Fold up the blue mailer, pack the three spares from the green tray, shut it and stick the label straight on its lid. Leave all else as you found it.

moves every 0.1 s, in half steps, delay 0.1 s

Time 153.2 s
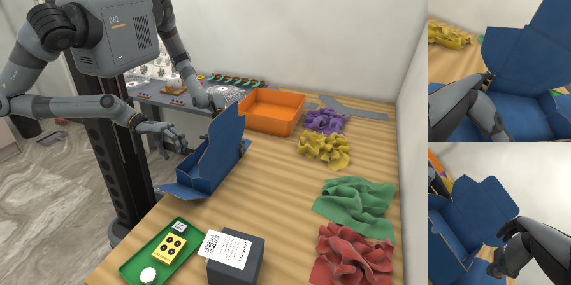C534 R464621423545580460582445482060t517508624i527585625m506584624r484584621e335578441 L500645460457551426410479538096t517537606i532369607m506369607r480369604e456591581

R485496469504470498500e487442393
R488496470507468501500e498428376
R488496470509466504500e512416372
R489496472511466503500e521412388
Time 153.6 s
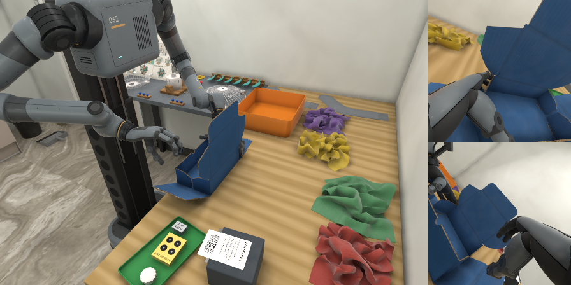C534 R461620417553581474583445499060t517508624i527585625m506584624r484584621e332565419 L500645460457551426410479538096t517537606i532371606m506369607r480369604e457591581

R489498472511466503500 Lm500500501
R489498472509464504500
R489498472509464504500
R489498472511466503500e519462469
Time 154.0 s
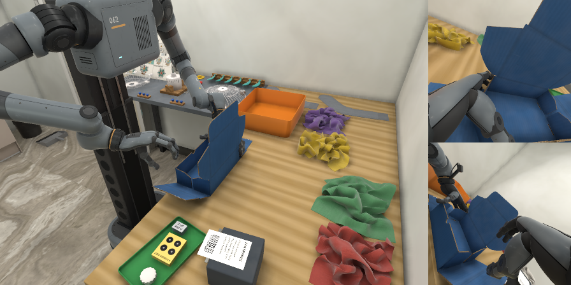C534 R459619412555583495582446518060t517508624i527585625m506584624r484584621e336548399 L500645460457551426410479538096t517537606i532371606m506369608r480369604e457591581

R489498472511466503500e511480483 Li500501501
R487498473509466504500e514496488
R489498472509464504500e514506488 Lm500500499
R490500469509464504500e516522491 Li500501501
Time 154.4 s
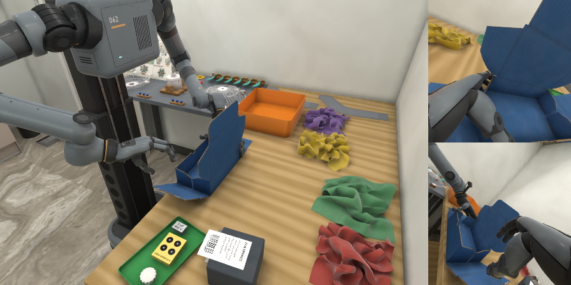C534 R456619406552584515577446535060t517508624i527585625m506584624r484584621e340542394 L500645460457551426410479538096t517537606i532370606m506369608r480369604e457591581

R492504465506466503500e519538494
R497516454501466502500e527554495
R504528441496466500500e542562489 Lt493498501
R509540429490466499500e557558480 Li500502501
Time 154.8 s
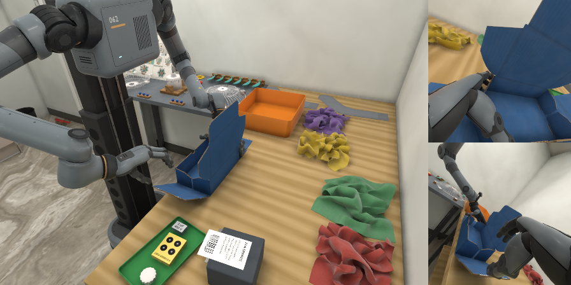C534 R454621398544584530566447553060t517508624i527585625m506584624r484584621e344550393 L500645460457551426410479538096t517537606i532370606m506369607r480369604e457591581

R512546423486468496500e570550473
R513548420485468497500
R513546424485470497500
R509528454490480499500 Lt494498500
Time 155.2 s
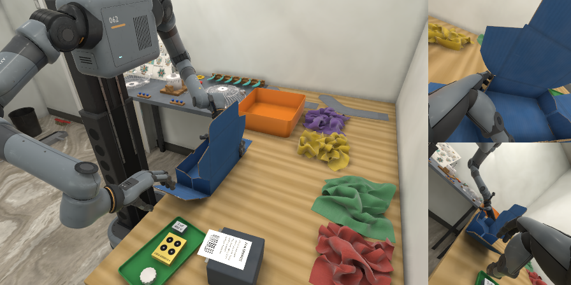C534 R456631381539586532549451572060t517508624i527585625m506584624r484584621e359562388 L500645460457551426410479538096t517537607i532370606m506369607r480369604e457591581

R503510485
L499510503
Lt494498500
R500504500
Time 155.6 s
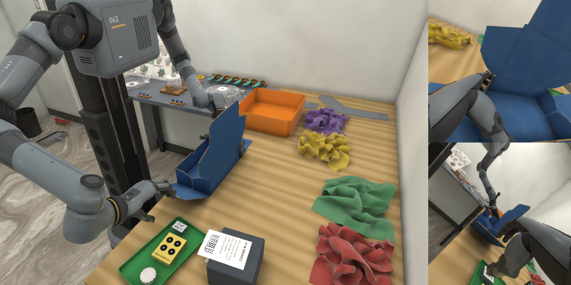C534 R457633377538587532544453576060t517508624i527585625m506584624r484584621e366565386 L500645460457551426410479538096t517537606i532370606m506369607r480369604e457591581

R501530502499502498500
R503554505499504498500
R508548514502504499500
R513524525505502497500
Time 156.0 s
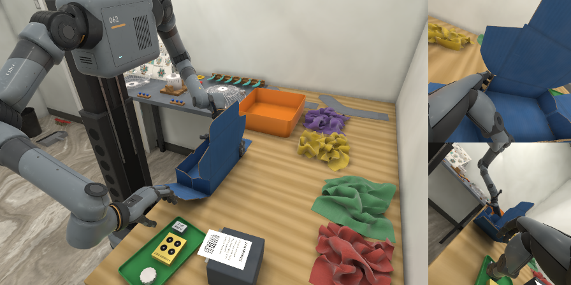C534 R457641378539587531545453576060t517508624i527585625m506584624r484584621e367569388 L500645460457551426410479538096t517537606i532370606m506369607r480369604e457591581

R519500535507500496500
R526486543509500495500 Li500502502
R530482550509500495500m500503501e497504504 Lm500501501
R531488553509500495500e497504504 Li499503502m500501501
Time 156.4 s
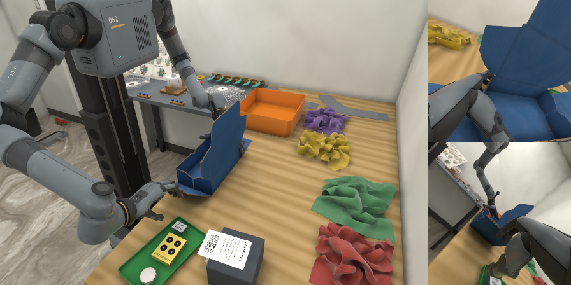C534 R461639385543583536544446572059t517508624i527585625m506582624r484584621e368572390 L500645460457552426410479538096t517537606i532369605m506368607r480369604e457591581

R532494555508498498500m500504502
R532500555506498499500 Li499504503
R533496548508500498500m500498501 L500512500m500501501
R525488537511500494500m500498500
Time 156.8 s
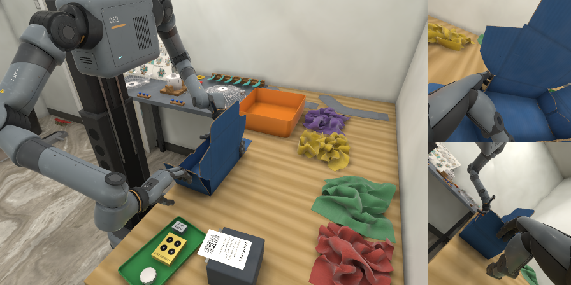C534 R468636396546578542541439568061t517508624i527585625m506587625r484585621e368574391 L500645460457551426410479538096t517537606i532371606m506369607r480369604e456592581

R517490532510500492500
R517494532511500494500m500499499 L498510501
R519496531511500494500
R521498530509500495500
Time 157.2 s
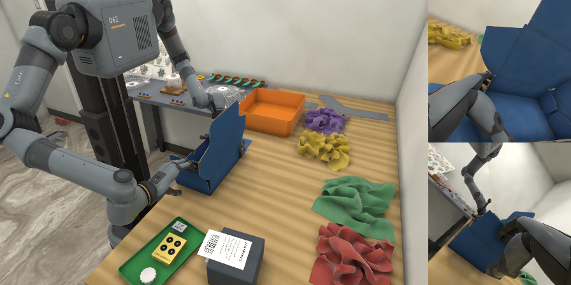C534 R472634404550572548538432563060t517508624i527585625m506584625r484585621e369578394 L500645460457551426410479538096t517537606i532371607m506369608r480369604e456591581

R519500531e509508504 L498512501
R520500532e505504502
R520504532498500501500e505504502 Lt495498501
R520508532496500502500t500501500i500501500
